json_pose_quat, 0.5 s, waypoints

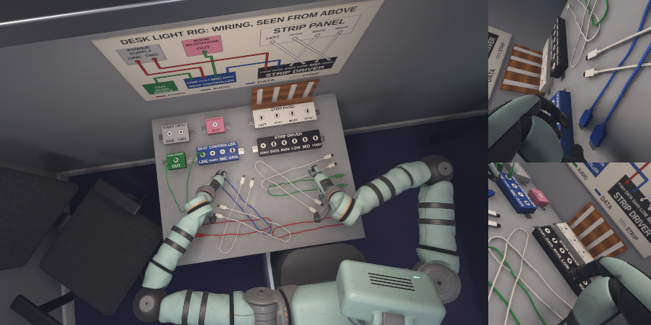R 421 -4 120, 0 0 -100, 98 18 0, 81, tips 13 -10 103, 18 89 104, 3 90 105. L 497 346 42, 31 24 -92, -61 80 0, 15, tips 14 -20 91, 14 -59 92, 5 -36 62. Base. Camera 355 237 1150, 17 -1 -99, -14 -99 -2
{"right": {"position": [0.421, -0.004, 0.120], "rotation": [0.001, 0.641, 0.767, -0.001], "gripper": 0.081, "thumb": [0.013, -0.010, 0.103], "index": [0.018, 0.089, 0.104], "middle": [0.003, 0.090, 0.105]}, "left": {"position": [0.497, 0.346, 0.042], "rotation": [0.188, -0.313, 0.929, 0.065], "gripper": 0.015, "thumb": [0.014, -0.020, 0.091], "index": [0.014, -0.059, 0.092], "middle": [0.005, -0.036, 0.062]}, "base": [0.000, 0.000, 0.000]}

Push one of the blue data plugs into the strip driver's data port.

{"left": {"position": [0.492, 0.345, 0.015], "rotation": [0.278, -0.302, 0.907, 0.093], "gripper": 0.016, "middle": [0.005, -0.037, 0.062]}}
